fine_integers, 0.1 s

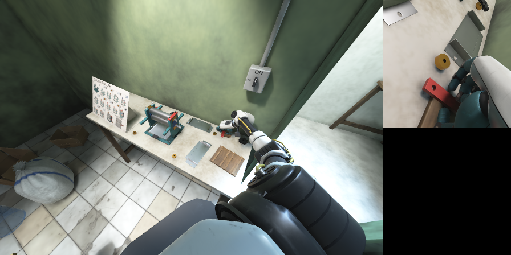R 429 -578 8, 9 -15 -98, 86 51 0, 16, tips 17 25 106, 17 69 107, 6 44 74, -10 40 66, -22 39 60. Base. Head -34 47. Camera 57 -51 720, 56 -38 -73, -56 -83 0
42876,-57797,845,14728,25999,-1351,1629,1698,2497,10607,1717,6898,10740,603,4354,7446,-975,4013,6583,-2165,3916,5960,0,0,0,-5941,8201

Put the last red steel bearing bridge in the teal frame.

42869,-57889,728,14734,26003,-1356,1649,1704,2488,10608,1714,6909,10745,603,4357,7458,-1059,4018,6598,-2151,3921,5965,6,2,0,-5915,8191
